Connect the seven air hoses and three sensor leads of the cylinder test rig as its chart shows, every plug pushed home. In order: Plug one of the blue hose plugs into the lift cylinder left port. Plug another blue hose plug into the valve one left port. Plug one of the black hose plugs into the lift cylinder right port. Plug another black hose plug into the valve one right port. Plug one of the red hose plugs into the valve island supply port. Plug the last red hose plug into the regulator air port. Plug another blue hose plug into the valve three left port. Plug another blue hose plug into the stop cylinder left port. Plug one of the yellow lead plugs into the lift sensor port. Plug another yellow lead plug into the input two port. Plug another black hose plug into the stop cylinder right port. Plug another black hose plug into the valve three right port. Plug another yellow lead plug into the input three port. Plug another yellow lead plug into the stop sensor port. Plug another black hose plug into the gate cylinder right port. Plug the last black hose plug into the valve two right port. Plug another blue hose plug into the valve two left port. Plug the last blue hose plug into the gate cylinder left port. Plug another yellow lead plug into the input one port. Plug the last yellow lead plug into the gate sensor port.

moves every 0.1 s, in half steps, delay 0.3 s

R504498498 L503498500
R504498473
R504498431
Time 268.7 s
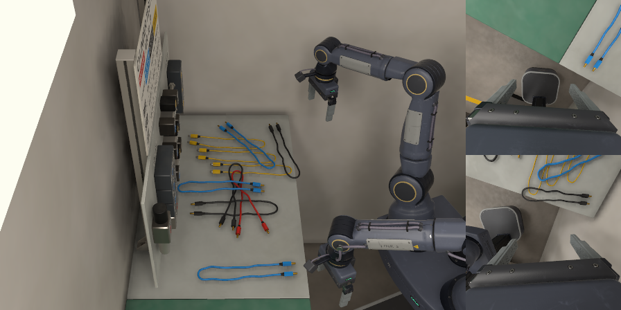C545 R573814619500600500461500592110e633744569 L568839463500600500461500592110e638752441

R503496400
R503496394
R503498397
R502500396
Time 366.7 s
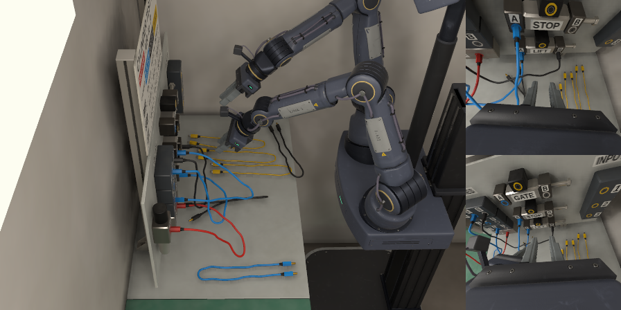C545 R491784594429570489497512599023e597721639 L489817577443580520519489598023e585728544

R490500557503502505500 L473554607497506510500
R490502554502502504500 L473552607497504510500
R490502554502502504500 L472554608498504512500
R489504552502502504500 L469556596498504512500
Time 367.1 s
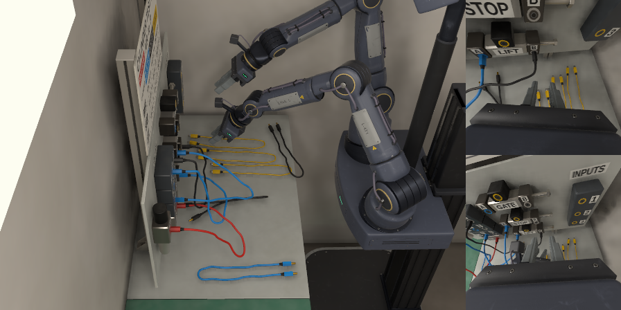C545 R487783607427568491498511599023e599721642 L483829600440578518522495597023e580742565

R488506550502502507500 L467562579500502513500
R490506541 L463566555502498514500
R493506531500500503500 L466562532503498513500
R497502520500500503500 L473548517502498510500
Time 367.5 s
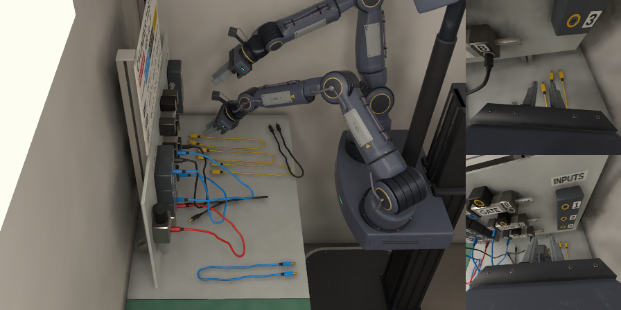C545 R485784619425566493499509600023e601722644 L477841622435574518525499597023e578762581

R498500512500498503500 L482528506502498507500
R501500506 L493512502
hold
hold
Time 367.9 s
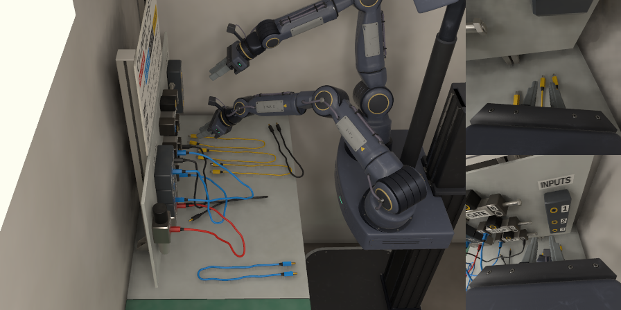C545 R482785627423563493499509600023e600722646 L470855631430569517524500597023e575781587

hold
hold
hold
R504498495 L501498496
hold
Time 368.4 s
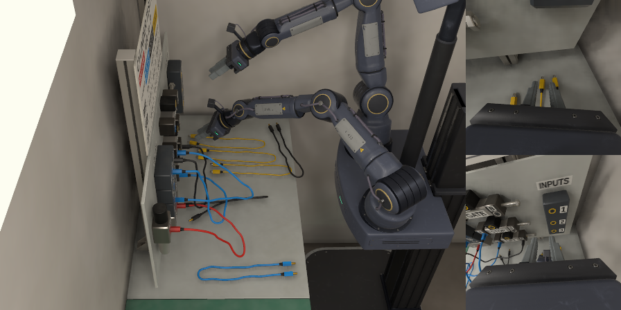C545 R482786628423563493498509600023e600722646 L469856632429568518524500597023e574784588

L501498496
R503498497
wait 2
L498506499
L493518499
L484532500
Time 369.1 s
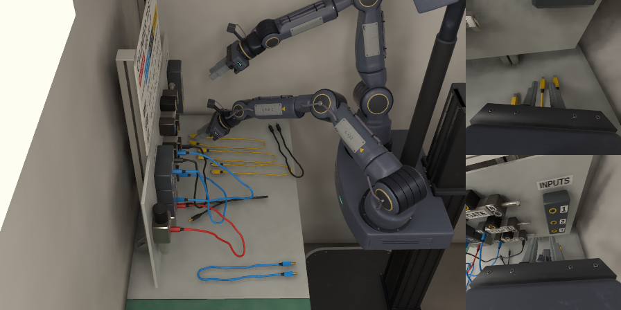C545 R482786627423563493498509600023e600722646 L469856631429568517524500597023e574784588

L480540502
L482536501
L489524501
L497510500
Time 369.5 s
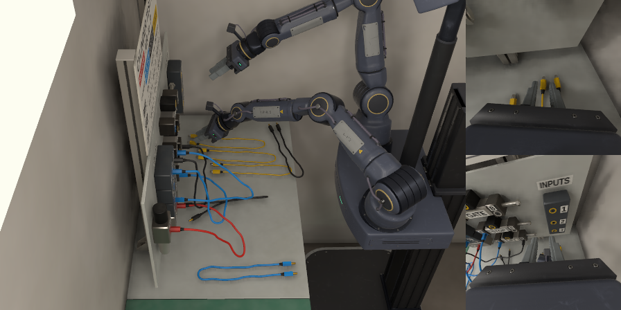C545 R482786627423563493498509600023e600722646 L467860632429568517524500597023e572788587

hold
hold
L501496498500500500477
hold
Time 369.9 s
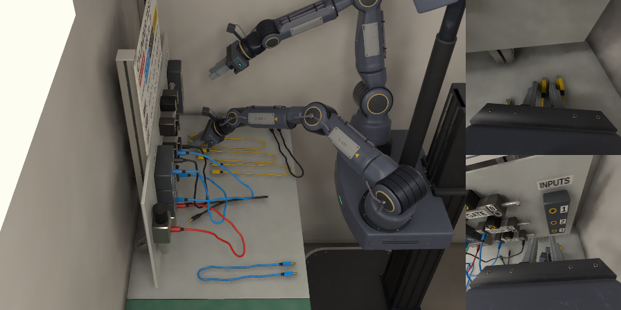C545 R482786627423563493498509600023e601722646 L464866632429568517524500597023e568796586

hold
L503498497
hold
hold
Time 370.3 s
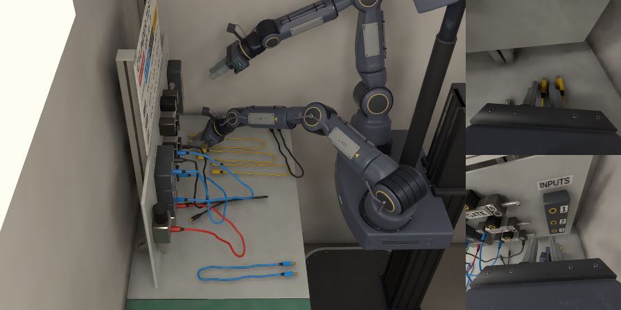C545 R482786627423563493498509600023e601722646 L464866632429568517524500597023e568796586

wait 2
L502486494
L506474487502498501500
R501502498 L518462465504492501500
R502512501 L530460440507484498500
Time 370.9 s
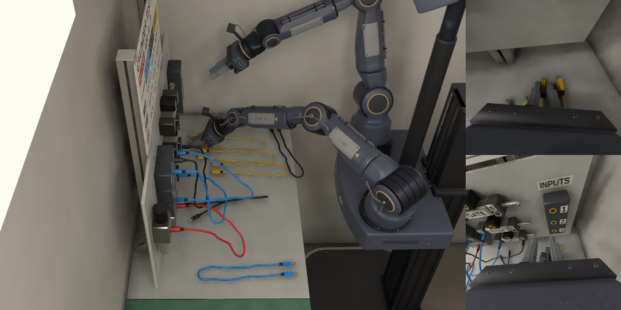C545 R482786627423563493498509600023e600722646 L464866632429568517524500597013e568796586

R499538507501502498500 L542460416508478499500
R496566515 L546464401508474499500
R491594521504502498500 L545472405508474499500
R489614527505502497500 L540474419508478499500
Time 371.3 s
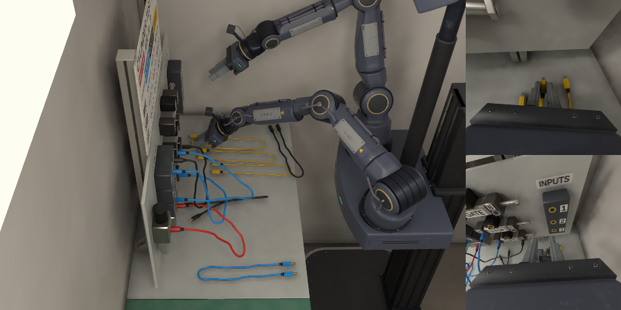C545 R482788628423563493498509600023e600722646 L468859623428567515516496599013e573785587

R490620525504502495500 L524484448506486499500
R490620528504502495500 L513490472503492500500
R489618530 L506496489
R487618528504502498500e399546450
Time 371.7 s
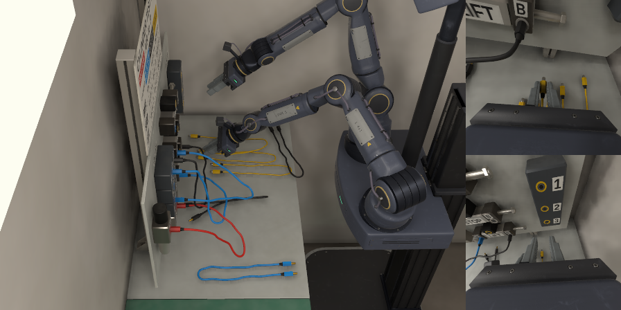C545 R479809633424565496499506600023e590724643 L476853606426567507500490600013e583771588

R484612523505502497500e399556444
R479608516506504499500e401566441
R472590509506506502500e415570447
R472578503506506502500e428568452
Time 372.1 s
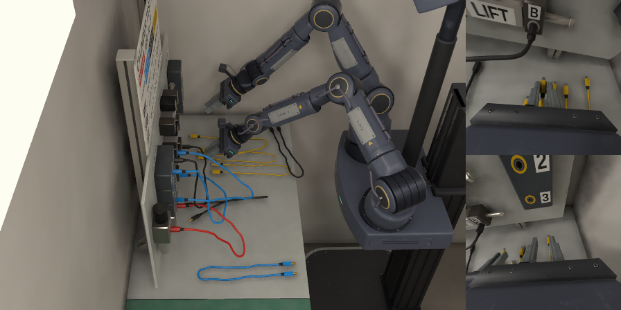C545 R476835639426567498501504600023e570731634 L477853604426567506498489599013e584769588

R477554500e449554464
R486532499502502501500e471534479
R494512498e486516492 L503498497
Re494508498
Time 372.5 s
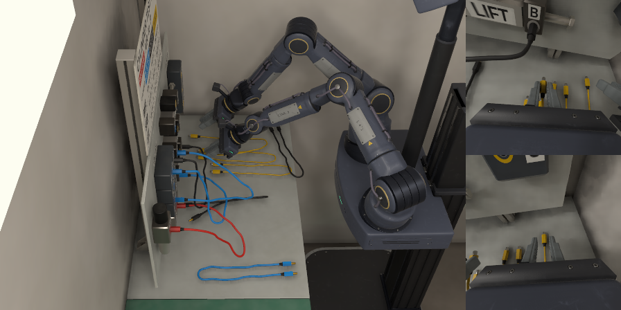C545 R470854641426567503504500600023e552745623 L477853604426567506498490599013e584769588

hold
hold
hold
R497506497500502500500
R491518498
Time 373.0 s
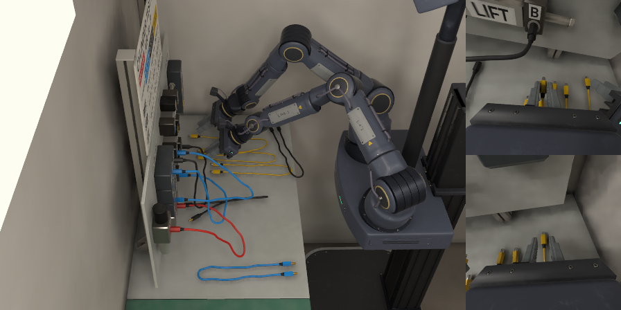C545 R469856641425567503504500600023e548750620 L477853603426567506498490599013e584769588

R486534499501504498500
R482542501500504497500
R483536499
R489524501
R497510497
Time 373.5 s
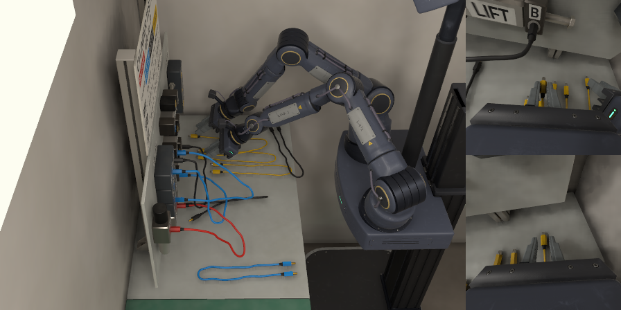C545 R467860641426567504506500600023e546753619 L477853603426567506498490599013e584768588

hold
hold
R501498498500500500477
hold
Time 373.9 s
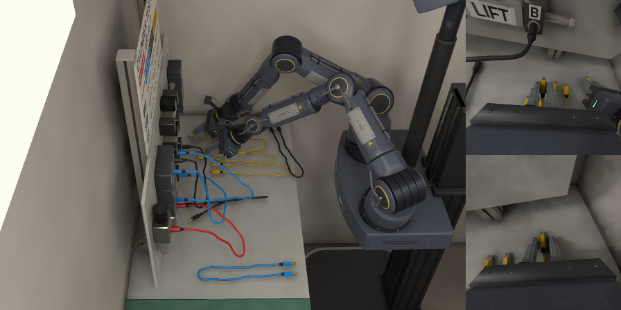C545 R464867642427568505507500600023e542759619 L477853604426567506498490599013e584768588

hold
R501496498
hold
hold
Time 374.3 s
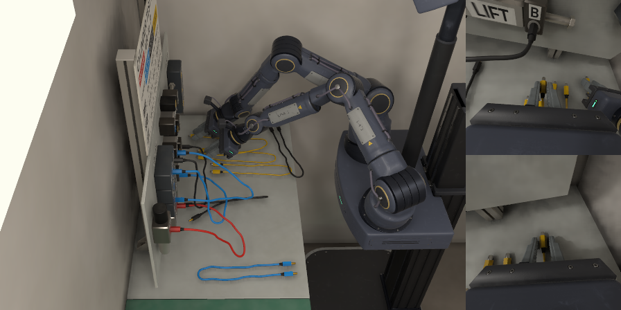C545 R464867642427568505507500600023e542759619 L477853603426567506498490599013e584768588

hold
hold
R503490497502500501500 L520496501
R504480498 L543496504
R506464499500500500500 L573490508501502498500
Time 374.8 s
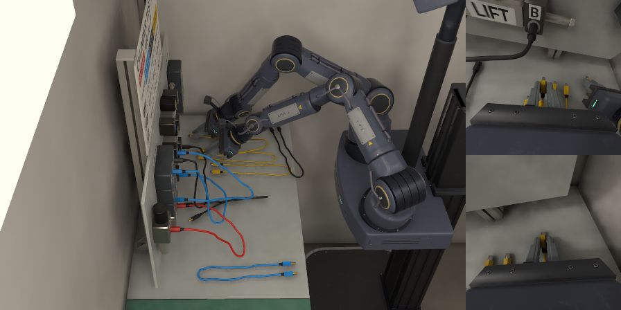C545 R464866642427568505507500600013e542759619 L477853603426567506498490599013e584768588

R512448502500500497500 L593484508
R519434502498500496500 L596466495500502497500
R527424504497500495500 L582450478501502496500
R533420506495500493500 L565434460
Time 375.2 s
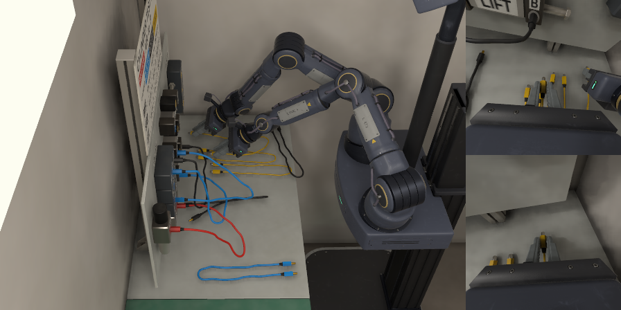C545 R464861642427568505507500600013e544756620 L488852605427568507499489599013e591766589

R538418507493498492500 L554424449499500494500
R536418503494496495500 L549420442499500494500
R532418498 L543420437501500496500
R527418489496496502500 L523432439504500498500
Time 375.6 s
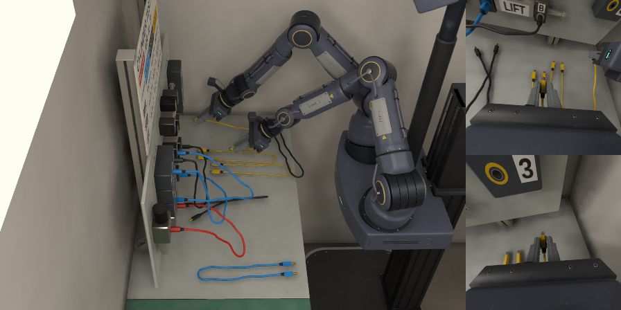C545 R470846643429571503507502600013e555743629 L504841600428569508500489599013e605752586

R520418478495496503500 L494448444506498499500
R514416473495496506500 L452474461504498501500
R512418466497496507500 L418492475503498503500
R501424467495496506500 L394502484503498505500
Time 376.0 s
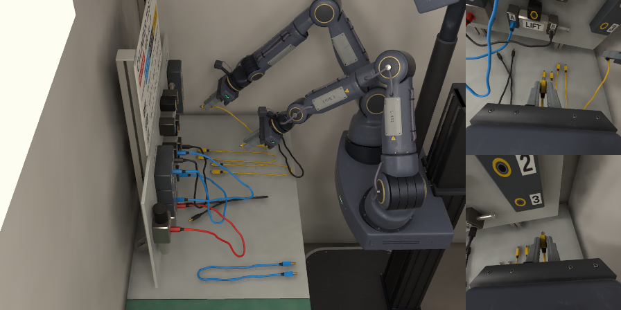C545 R476829642430571499505506600013e572733643 L510826588430571510500487599013e611736572

R489436473496496505500 L390504486506498505500
R473452483497496503500 L393504486507500503500
R462466487 L397502481509500505500
R459482493499498502500 L413500481509500505500
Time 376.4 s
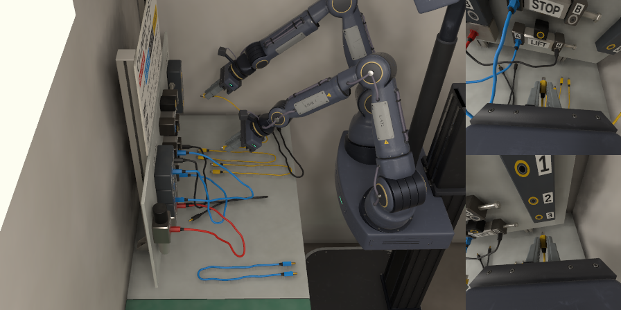C545 R477813636427568495502509600013e583728648 L493825583429569510499484599013e598735566

R464488497499498502500 L429500484
R477492500 L455498489503500503500
R488496498 L474498494
R497498497 L490496497
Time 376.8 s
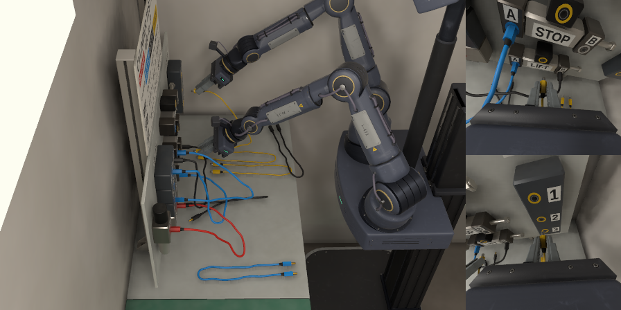C545 R469807635426567493499510599013e582730651 L472826580427567513498479598013e579739560

R500498497
L501498498
hold
hold
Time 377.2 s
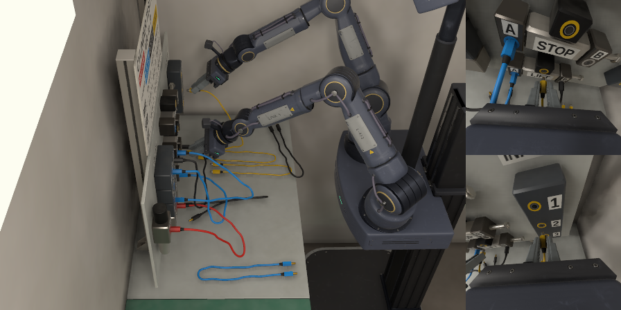C545 R466807635426567492499510599013e579732651 L467826579426566514499478598013e573741557

hold
R500494497501498498500 L501496496
R497492497 L498492496
R494492498 L495492496
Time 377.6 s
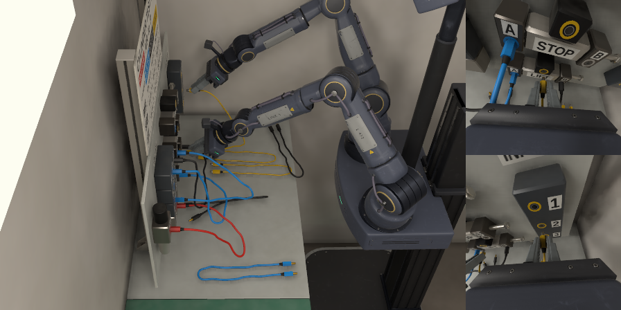C545 R466807635426567492499510599013e579732651 L467826579426566514499478598013e573741557

R493494497 L495494496
R490496497498500499500 L495498496
R490498497 L493498497
R491496498500500500500 L491498498
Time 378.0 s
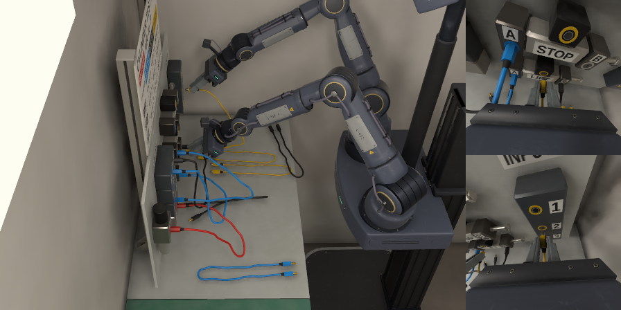C545 R465806635427568492498510599013e578733652 L466825579426566514499478598013e572741557

R493496497 L491498498
R493498497 L494498498
R491498498 L491498498
R490498497 L488498498
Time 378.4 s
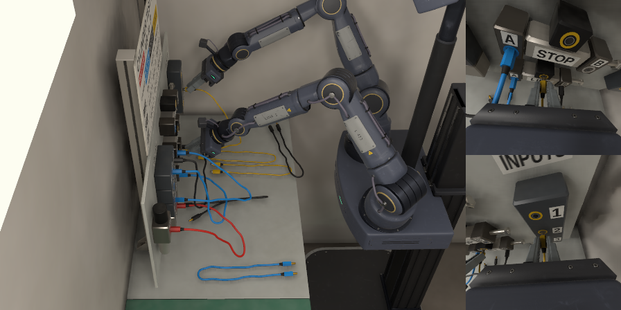C545 R462806634427568492498511599013e576734652 L464825579426566514499478598013e571742556

R487498497e488510506 L488498498
R484498497 L487498497
R483498499 L484498497
R481498498 L481500498
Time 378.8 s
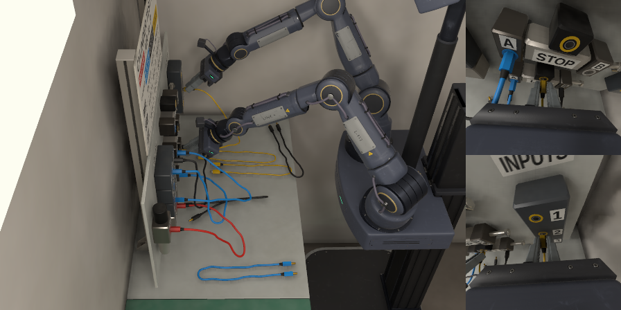C545 R461806634428568492499510599013e575735652 L462824579427567514499478598013e570743556

R477498497 L478500498
R478498498 L478500498
R476498498 L478498498
R474498497 L476498498
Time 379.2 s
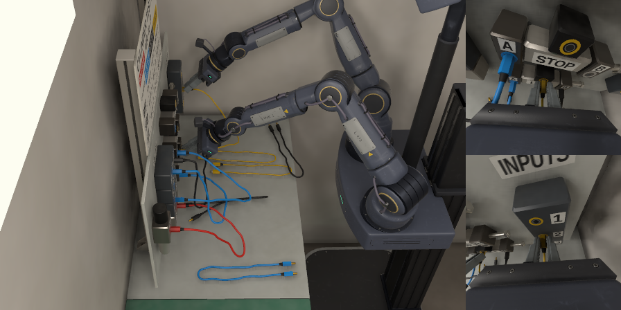C545 R460806634428569492499510599014e573736653 L461824579427567514499478598013e569744555

hold
hold
R486498499 L488498498
R496498499501500506510 L497498497501500506510
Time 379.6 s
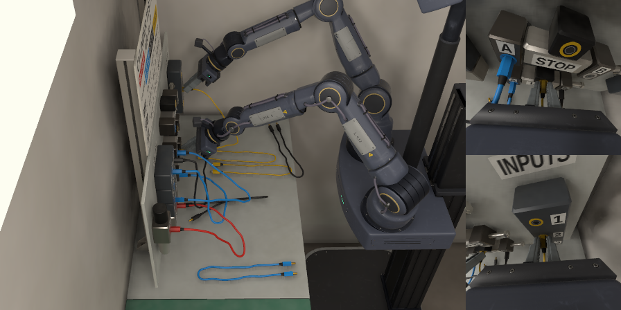C545 R460806634429570492499510599013e572737653 L461824579428568514498479598013e567745555

R498498499 L498498499
R497498497 L498498499
hold
hold
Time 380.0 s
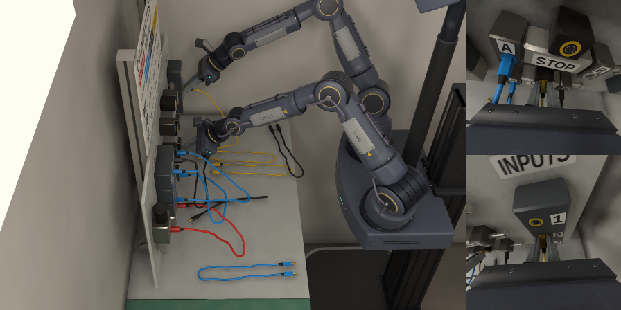C545 R460806634428569492498510599013e573736653 L461825579427567514499479598013e568744555

hold
hold
hold
hold
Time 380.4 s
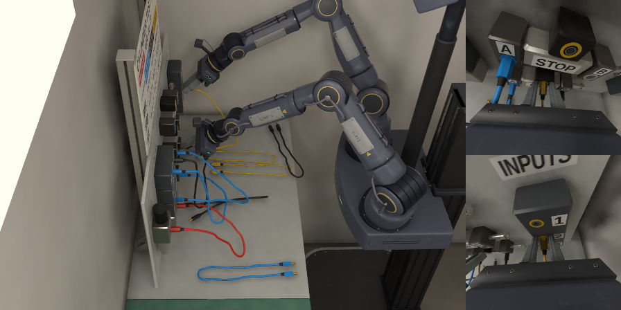C545 R459806634427568492498510599023e573736653 L460825579427566514499479598023e568744556

hold
hold
hold
hold
hold
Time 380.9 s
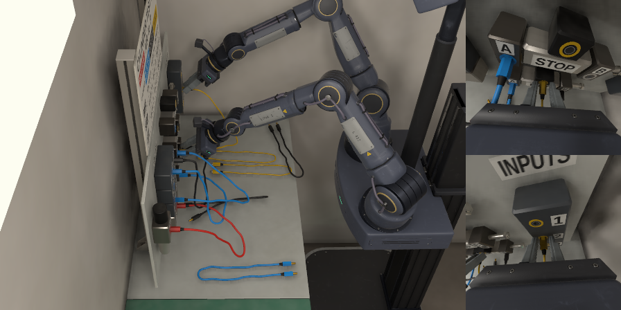C545 R459806634427568492498510599023e574736653 L460824579426566514499479598023e569744556

hold
R511488499502500501500 L508494496
R526478500503500500500 L514488496500500500516
R548464500506500499500 L525478494
R567456500508502499500 L535468492
R585460496513504497500 L547460489500498497500
R600474491515506491504 L556454491501494493500
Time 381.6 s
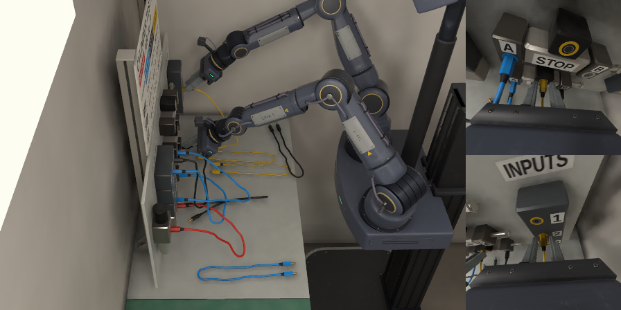C545 R463803635427568493498509600023e576734653 L462823578427566514499479598025e570743556

R605488484514506488500 L562452490500492487500
R603500477511508486500 L567450490501490483500
R584518462507508488500 L572450491502486481500e564472503
R558534444503508490500 L573452489503484480500e563476505
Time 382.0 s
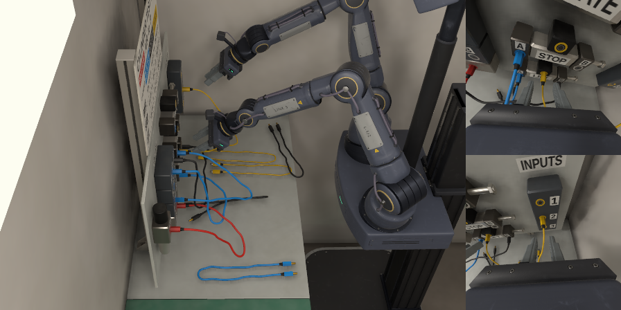C545 R481796634430571501501500600023e591726649 L472815577428569512496478598039e579736555

R536552426499504492500 L571456485502486478500
R525562412 L569462478503486477500
R526564408497498500500 L566478466505486478500
R530560409e452506477 L559494452505486478500
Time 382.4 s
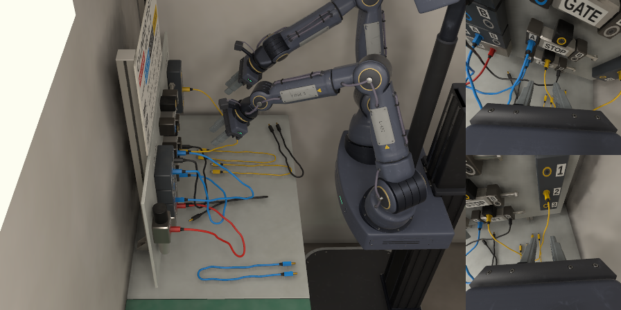C545 R496801625435576508507496600027e601722646 L487805575437578507484478596039e592729554

R537560409499498502500 L555506439505486478500
R539560410500498503500 L550516432505486478500
R539558413 L546522430505486478500
R538560418500502503500 L545522431505488478500
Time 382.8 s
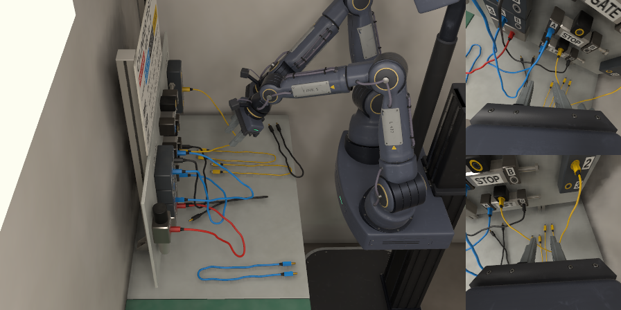C545 R502815606436576506506497600027e591723642 L499801567450587504471479593039e600724549

R536564416499502504500 L545522434505486478500
R538568415501504506500 L544522435505486478500
R540570412 L545520438503486480500
R540570412499504504500 L543518440505484481500
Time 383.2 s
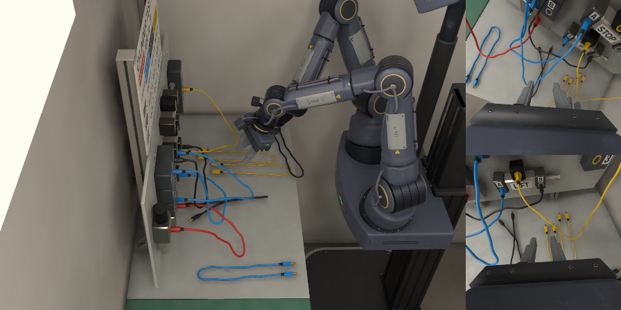C545 R509828589434575507506496600027e579726631 L509806553464593503459481589039e602721540

R535570415498504506500 L545518441506484479500
R523568424498502509500 L544520443506484479500
R488556439498502509500 L544520443506484479500
R447538460 L544520445507484482500
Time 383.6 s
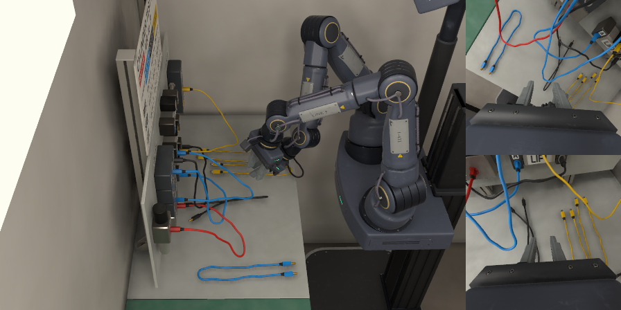C545 R517843570432573508508496600027e565734612 L518810540477597504447484583039e602719533

R408522480497500503500 L544520445507482482500e495498478
R389510495497500503500 L543518447508482483500e493500479
R375506499497500503500 L544518445509482482500
R375506499497500503500 L547520445511482483500
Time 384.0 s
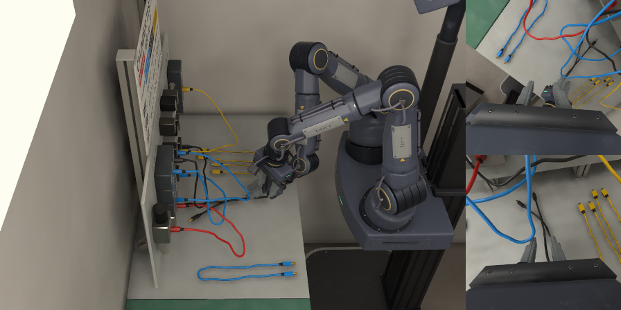C545 R511853559429570509510498599027e556745596 L526815528490599507436488576039e601718526

R380506499 L542518451510484485500
R392504500499500502500 L535514459509486489500
R418502500 L524510473506490492500
R448498501 L517504485504494495500
